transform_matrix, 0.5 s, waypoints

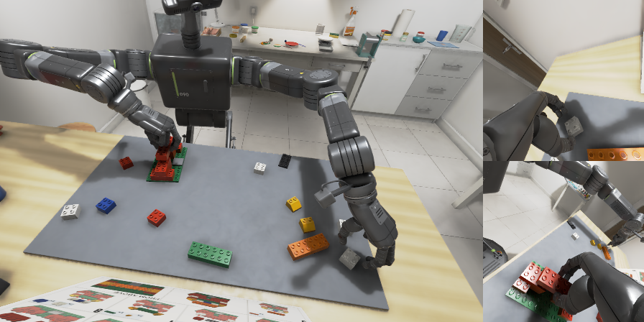R 431 -41 86, 1 0 -100, -2 100 0, 27, tips 15 26 124, 24 68 126, 6 68 125, -10 43 56, -22 42 51. L 730 450 55, 0 0 -100, -75 -66 0, 44, tips 15 -17 124, 23 -76 125, 6 -76 125, -10 -40 66, -21 -39 60. Base. Camera 965 172 525, -74 3 -68, -1 100 5
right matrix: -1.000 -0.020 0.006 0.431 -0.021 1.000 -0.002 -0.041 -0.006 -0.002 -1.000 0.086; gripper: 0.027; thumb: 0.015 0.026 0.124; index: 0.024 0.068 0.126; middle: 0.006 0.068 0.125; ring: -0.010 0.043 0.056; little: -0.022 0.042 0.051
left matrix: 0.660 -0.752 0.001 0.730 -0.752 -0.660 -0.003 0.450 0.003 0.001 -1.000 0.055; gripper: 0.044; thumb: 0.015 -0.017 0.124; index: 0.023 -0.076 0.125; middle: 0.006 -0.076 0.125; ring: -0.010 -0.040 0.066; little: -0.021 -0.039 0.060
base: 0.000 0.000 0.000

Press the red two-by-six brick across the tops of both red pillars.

right matrix: -1.000 -0.020 0.005 0.431 -0.020 1.000 -0.002 -0.042 -0.005 -0.002 -1.000 0.086; gripper: 0.012; thumb: 0.016 0.036 0.121; index: 0.023 0.062 0.125; middle: 0.006 0.062 0.123; little: -0.021 0.041 0.051
left matrix: 0.661 -0.750 -0.002 0.730 -0.750 -0.661 -0.005 0.448 0.003 0.005 -1.000 0.055; thumb: 0.015 -0.016 0.124; index: 0.023 -0.077 0.125
